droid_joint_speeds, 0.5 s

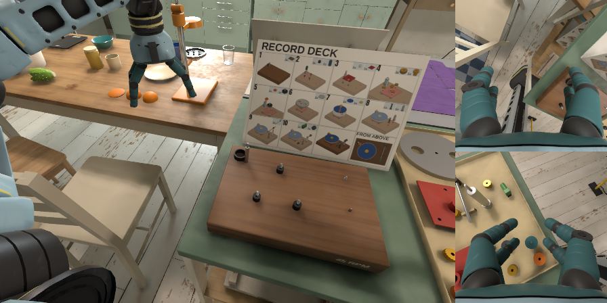R joints 121 51 -128 110 -93 108 65, 416 -364 105, -15 -63 -77, -97 24 0, 40, tips 19 -28 131, 19 28 131, -19 28 131, -19 -28 131. L joints 126 65 -108 90 -76 105 -20, 468 379 215, -1 1 -100, 71 -70 -1, 112, tips 19 66 131, 19 -66 131, -19 -66 131, -19 66 131. Torso joints 650. Base. Camera 125 37 492, 62 31 -72, 45 -89 0

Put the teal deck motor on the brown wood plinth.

[-0.15, -0.03, -0.04, -0.02, -0.08, -0.12, 0.07, 0.64, 0.000, 0.000, 0.000, 0.000, 0.000, 0.000, 0.000, 0.000, 0.000, 0.000, 0.000, 0.000, 0.00, 0.00, 0.00, 0.00, 0.00, 0.00, 0.00, 0.00, 0.000, 0.000, 0.000, 0.000, 0.000, 0.000, 0.000, 0.000, 0.000, 0.000, 0.000, 0.000, 0.000, 0.000, 0.000, 0.000]
